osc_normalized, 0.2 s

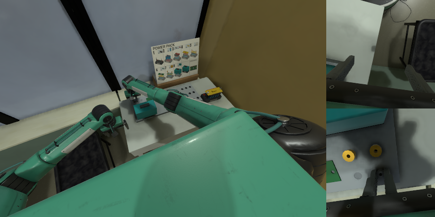R 720 -44 773, 0 0 -100, 5 100 0, 15. L 473 124 845, 0 0 -100, 0 100 0, 110. Base. Camera 121 -28 1494, 50 -23 -83, -41 -91 0

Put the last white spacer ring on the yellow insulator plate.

[0.002, 0.001, 0.011, 0.000, 0.000, 0.000, 1.00, 0.000, 0.000, 0.000, 0.000, 0.000, 0.000, -1.00, 0.000, 0.000, 0.000]
